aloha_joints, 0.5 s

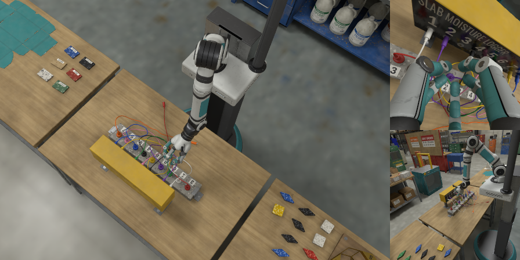R joints -25 37 138 37 -37 103, 520 111 238, 67 -10 -74, -37 -90 -21, 28, tips 0 -22 147, 21 -7 146, 13 18 146, -13 18 147, -21 -7 147. Torso joints 935. Base. Camera 1022 525 1965, -37 -22 -90, -61 79 6
[-0.431, 0.638, 2.401, 0.648, -0.654, 1.803, 0.18, 0.000, -0.022, 0.147, 0.021, -0.007, 0.146, 0.013, 0.018, 0.146, -0.013, 0.018, 0.147, -0.021, -0.007, 0.147, 0.935, 0.000, 0.000, 0.000]

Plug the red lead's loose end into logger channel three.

[-0.529, 0.751, 2.415, 1.294, -0.754, 1.911, 0.18, 0.000, -0.021, 0.147, 0.021, -0.007, 0.146, 0.013, 0.018, 0.147, -0.013, 0.018, 0.147, -0.021, -0.007, 0.147, 0.935, 0.000, 0.000, 0.000]
